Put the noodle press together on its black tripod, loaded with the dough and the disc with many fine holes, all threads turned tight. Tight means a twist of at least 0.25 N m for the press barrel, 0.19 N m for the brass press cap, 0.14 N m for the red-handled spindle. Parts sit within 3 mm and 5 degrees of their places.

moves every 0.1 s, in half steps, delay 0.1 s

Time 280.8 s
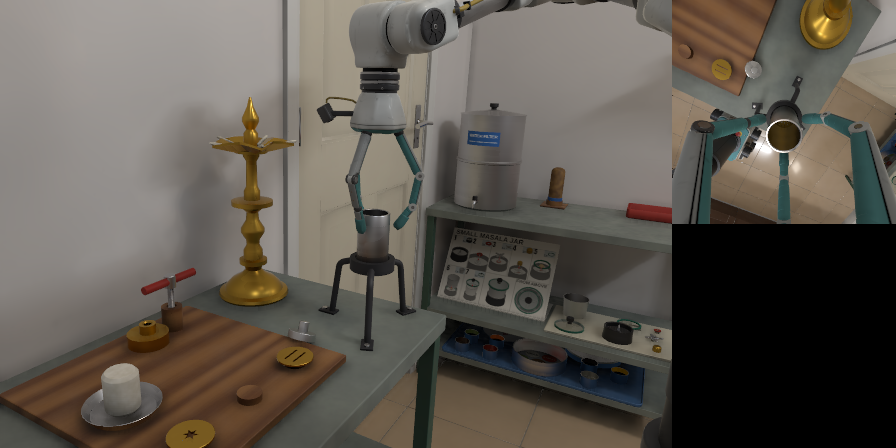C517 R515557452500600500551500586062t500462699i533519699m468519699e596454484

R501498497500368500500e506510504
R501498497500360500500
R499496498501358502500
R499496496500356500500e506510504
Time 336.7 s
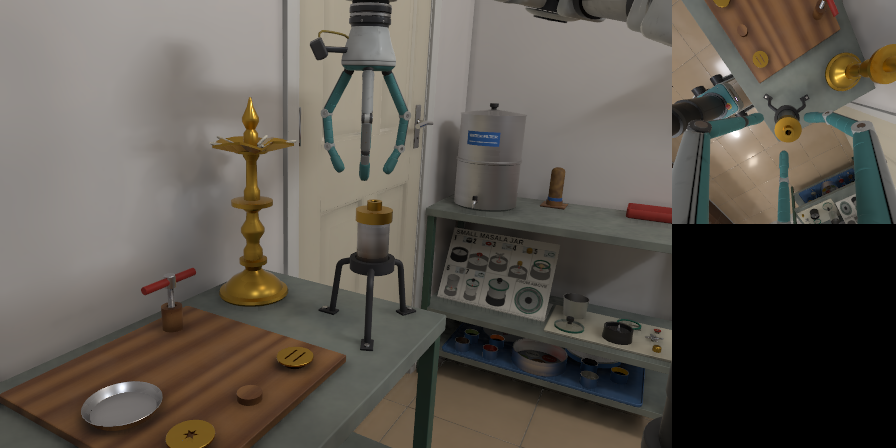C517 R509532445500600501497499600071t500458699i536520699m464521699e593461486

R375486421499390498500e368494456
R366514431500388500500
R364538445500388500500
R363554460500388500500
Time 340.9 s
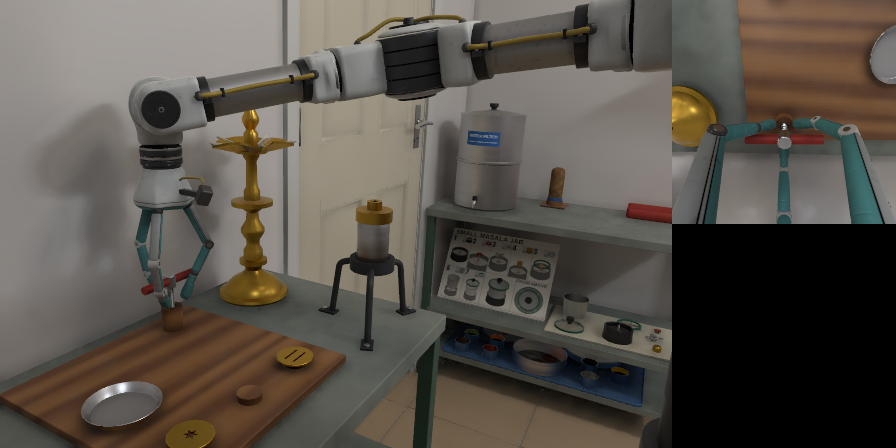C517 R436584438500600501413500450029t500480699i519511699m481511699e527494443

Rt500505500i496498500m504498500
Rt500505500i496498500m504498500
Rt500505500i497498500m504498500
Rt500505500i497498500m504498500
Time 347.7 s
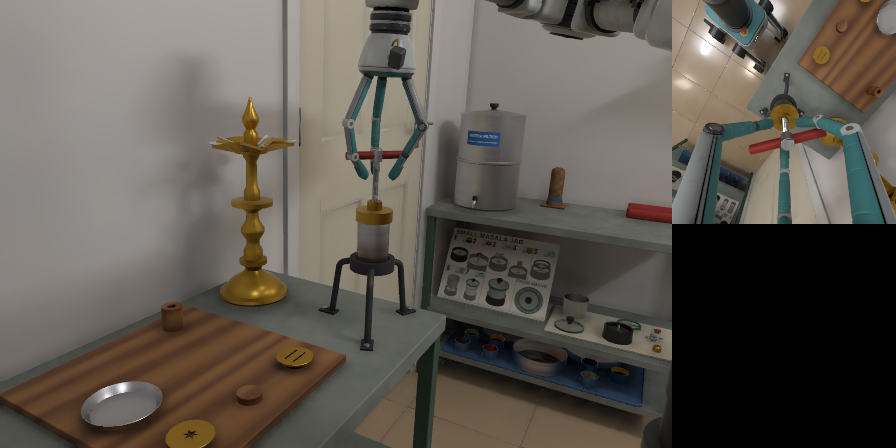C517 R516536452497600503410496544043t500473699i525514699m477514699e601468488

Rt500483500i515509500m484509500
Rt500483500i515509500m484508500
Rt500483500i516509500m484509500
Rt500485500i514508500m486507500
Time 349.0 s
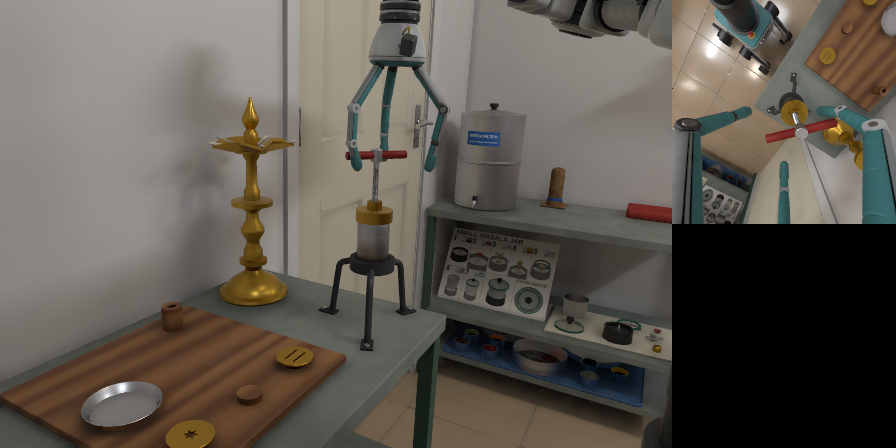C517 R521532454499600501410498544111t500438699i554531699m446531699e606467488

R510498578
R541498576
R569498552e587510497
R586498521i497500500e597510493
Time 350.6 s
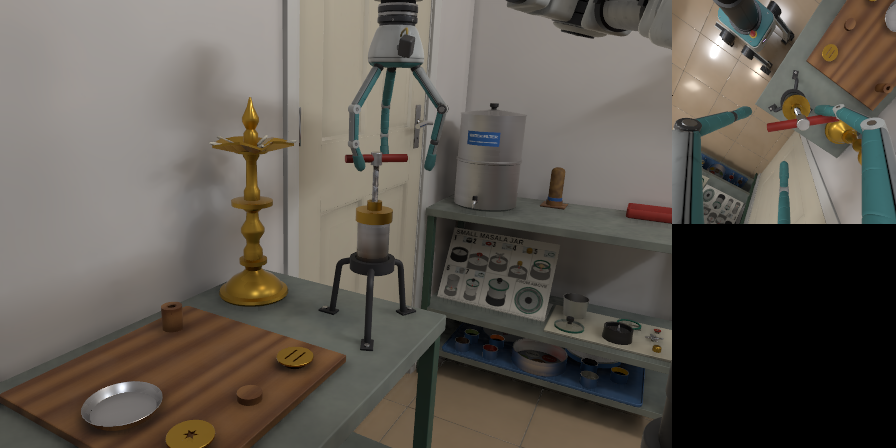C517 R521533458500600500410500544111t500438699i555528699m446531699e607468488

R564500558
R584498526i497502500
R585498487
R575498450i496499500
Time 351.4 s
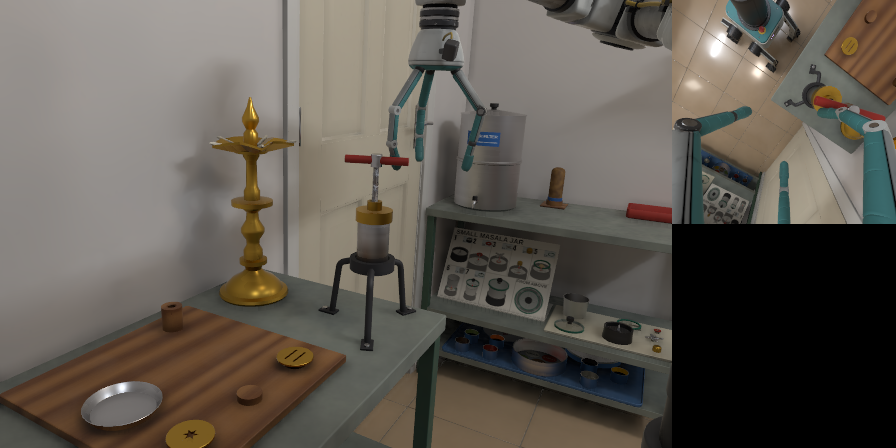C517 R537533462499600501410499544111t500438699i553534699m446531699e624471488

R419502466i503498500
R413502503i504499500
R428500540i504501499
R452500569i504503499
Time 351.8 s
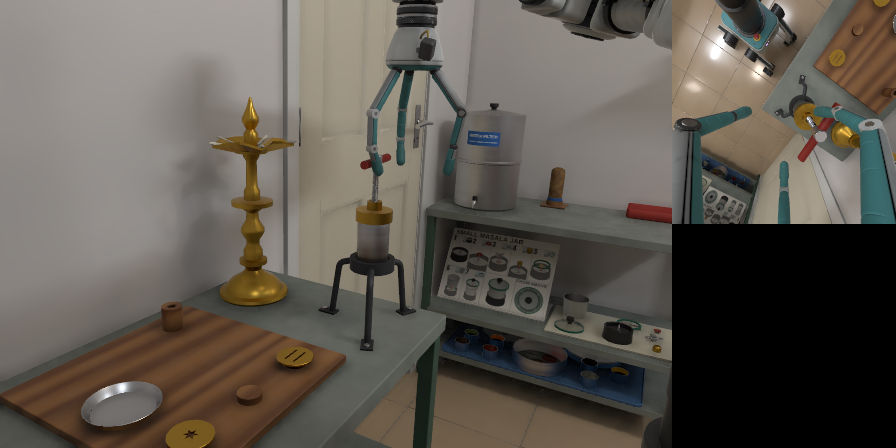C517 R526534453500600500410500544109t500438699i552528700m446531699e609468489

R488498582
R527500582i501504500e558508500
R560498562e579512498
R582498532i497502500e593516495
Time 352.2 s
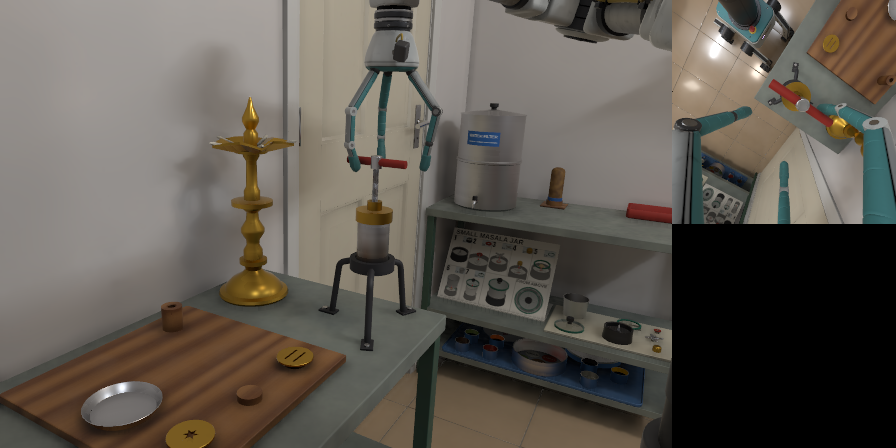C517 R522534465500600500410501544113t500438699i558530699m446531699e610469489

R588500493e589514492
R577500456i496499500e572514492
R551500428e535504495
R517500409i497497500e494496500
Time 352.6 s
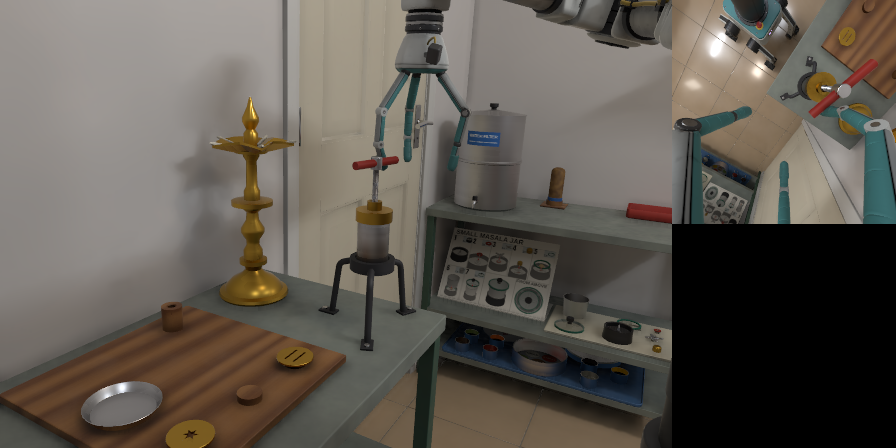C517 R533534469500600500410500544113t500438699i556534699m446531699e623471488

R477500412i499496500e455488505
R443500428e425482507
R421500461i502497501
R412500497i503499501
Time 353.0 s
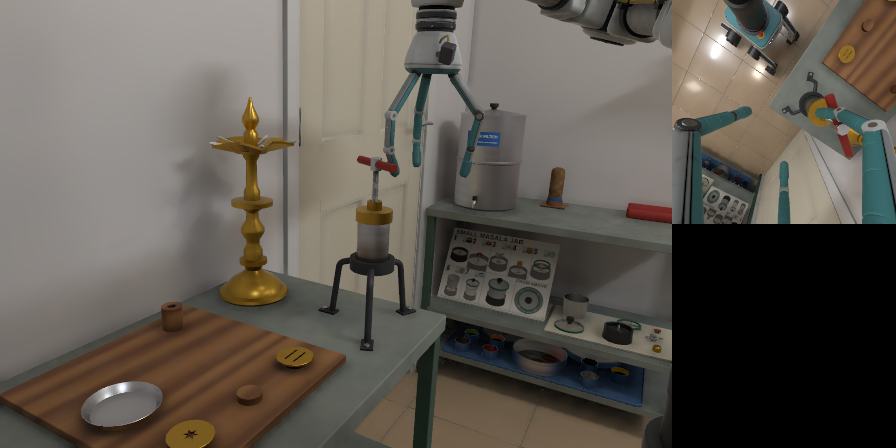C517 R534535454500600501410500544109t500438699i551530699m446531699e618469488

R423500533
R446500565i503502500
R484500582i502503500
R521500584i501504499
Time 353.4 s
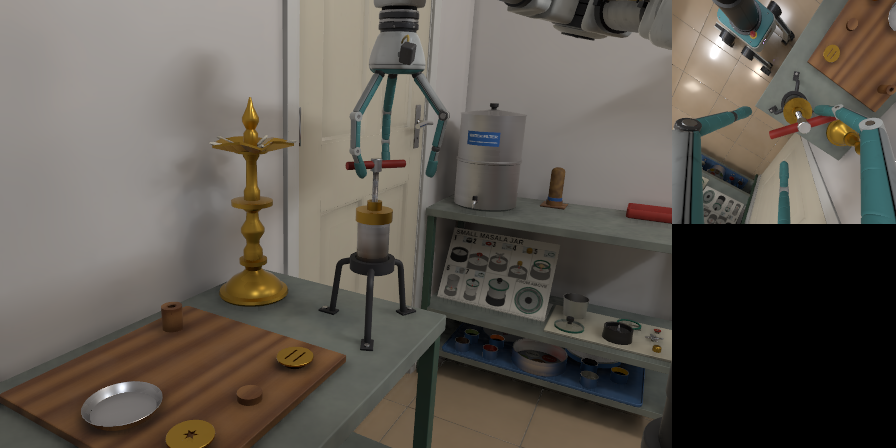C517 R522535456501600500410500544110t500438699i553528700m446531699e606468489

R555500566
R580498537i498503499
R588498499i497501500
R581498461i496500500
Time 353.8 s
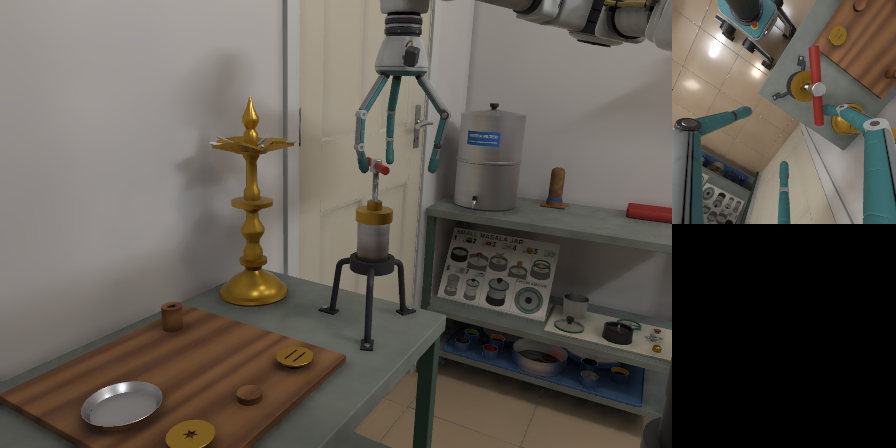C517 R525535469500600500410500544113t500438699i557532699m446531699e616471489

R556500430i497498500e543502494
R522500411i497496500e504488499
R490500411i499496501e465488503
R464500426i501496501e444484505
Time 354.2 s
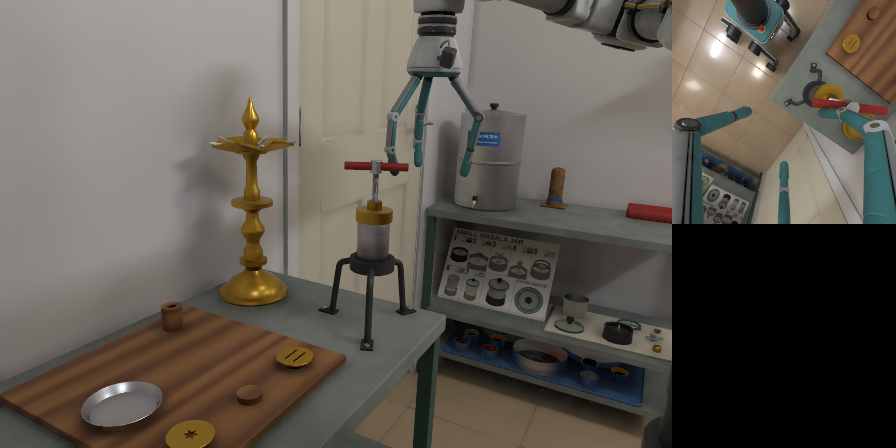C517 R537536461499600501410499545111t500438699i552534699m446531699e624472488

R451500449
R451500470i503499500
R457498485i503500500
R466498496i503502500
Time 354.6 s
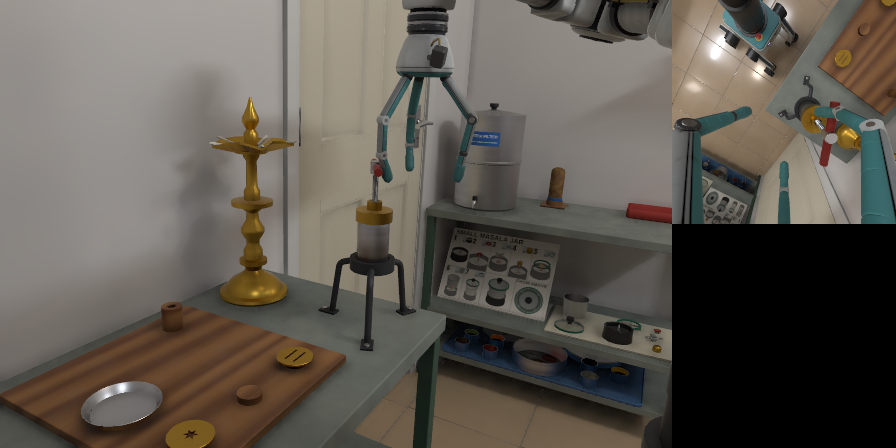C517 R531536452500600501410500544109t500438699i551529700m446531699e614469489

R470498501i506504500
R476498503i508507499
R481498501i509510499
R487498501i510513499
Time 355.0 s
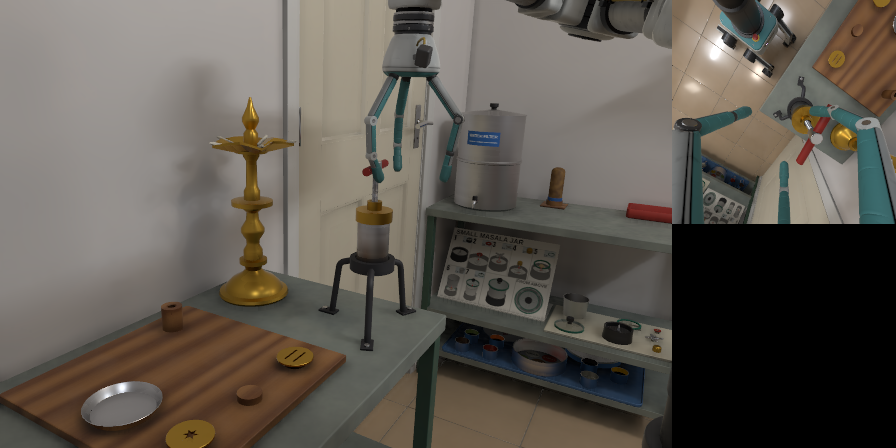C517 R526536452500600500410500544105t500438699i549522700m446531699e609469489

Ri512515499
Ri512517499
Ri512518498
Ri511519498
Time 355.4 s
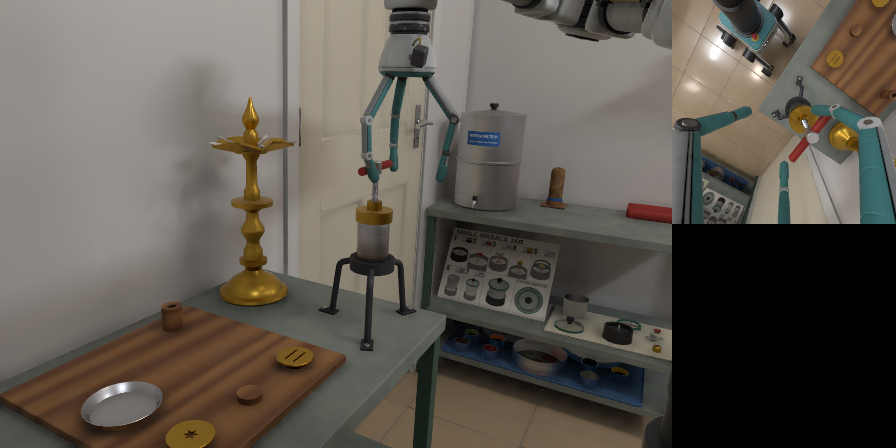C517 R525536452500600500410500544107t500438699i551523700m446531699e608469489

R497498499i511520498
R509496496i512521498
R521490494i512521497
R525460492i512520497
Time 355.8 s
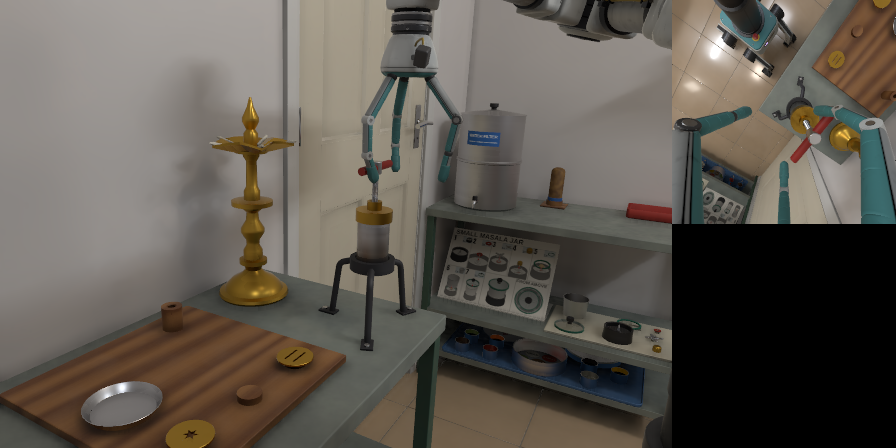C517 R527536452500600500410500543110t500438699i553529700m446531699e609469489

R521426494i509516497
R511404496i504510498
R507400497i499501500
R503418497i492488502
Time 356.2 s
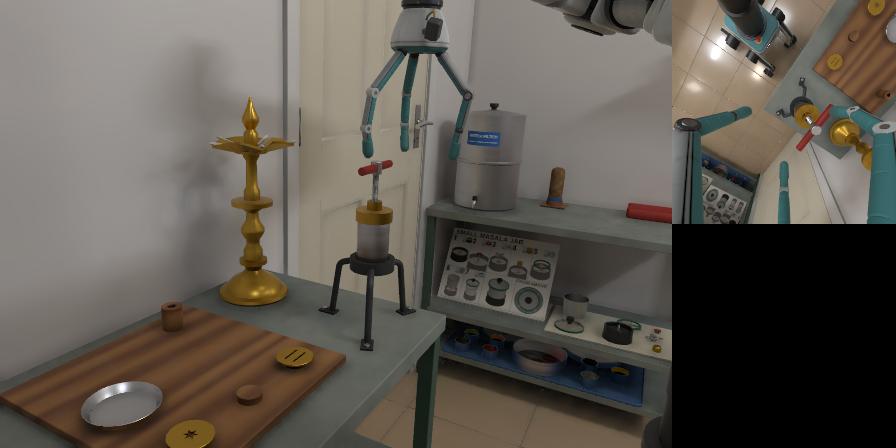C517 R529525451500600500410500544122t500438699i564547697m446531699e612466488

R503440497i491486502
Ri493489502e509484496
R501482497i497495501
hold
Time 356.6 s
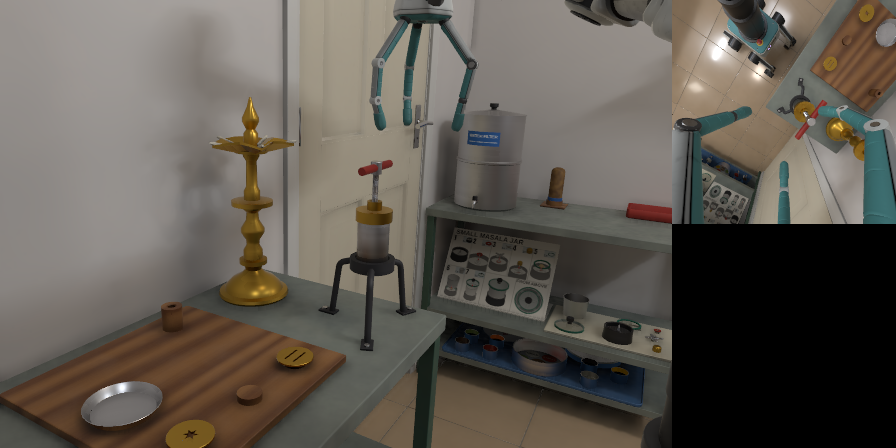C517 R530517451500600500410500544113t500438699i555533699m446531699e611462487

hold
hold
hold
hold
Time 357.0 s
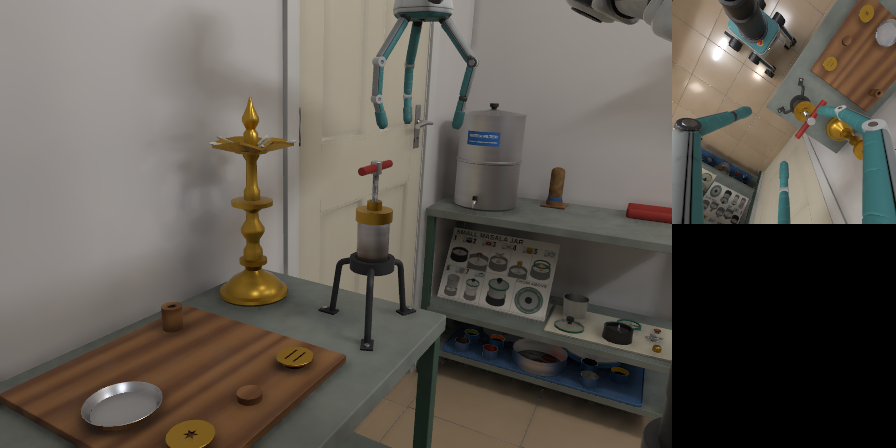C517 R530516451500600500410500544112t500438699i554532700m446531699e612460487

hold
hold
hold
hold
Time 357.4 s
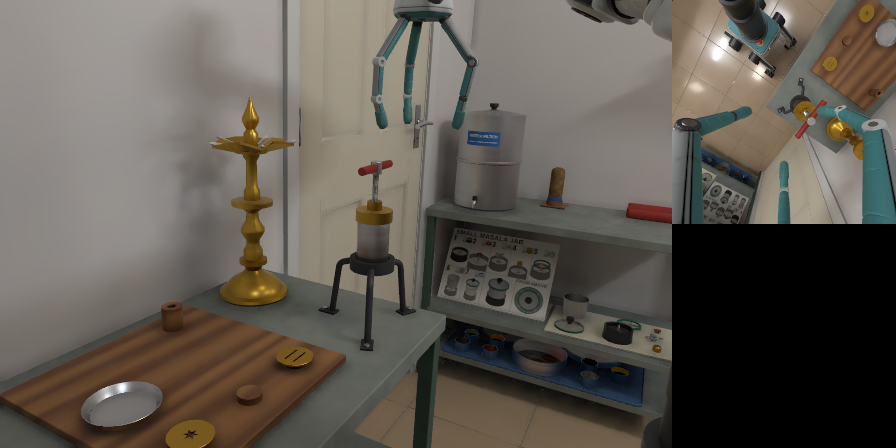C517 R530516451500600500410500544112t500438699i554532700m446531699e612460487

done
